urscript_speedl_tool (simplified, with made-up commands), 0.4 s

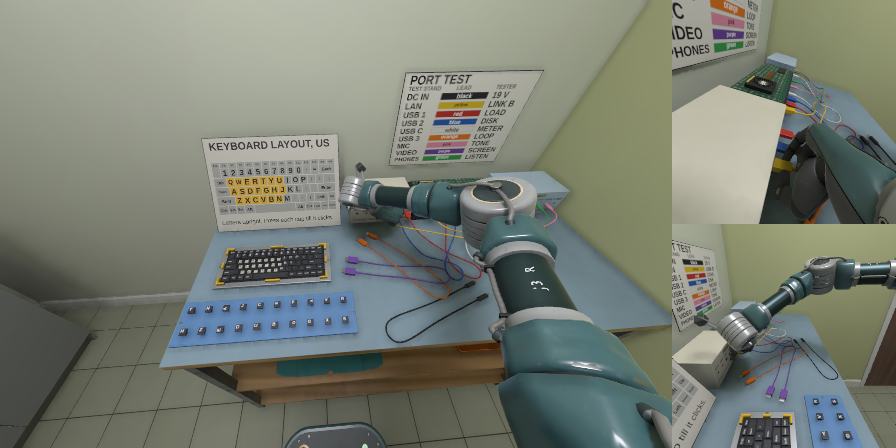R 175 527 557, 13 92 37, 99 -11 -7, 3, tips 15 34 106, 18 59 110, 6 45 62, -10 43 56, -22 42 51. Base. Head -4 45. Camera 569, 0 71 71, 100 0 0

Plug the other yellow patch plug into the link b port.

speedl(in_tool([0.007, -0.002, 0.003, 0.02, 0.02, 0.03]), a=5)
rq_move(255)
set_thumb([0.000, 0.000, 0.000])
set_index([0.000, 0.000, 0.000])
set_middle([0.000, 0.000, 0.000])
set_ring([0.000, 0.000, 0.000])
set_little([0.000, 0.000, 0.000])
set_base([0.000, 0.000, 0.000])
set_head([0.00, 0.00])
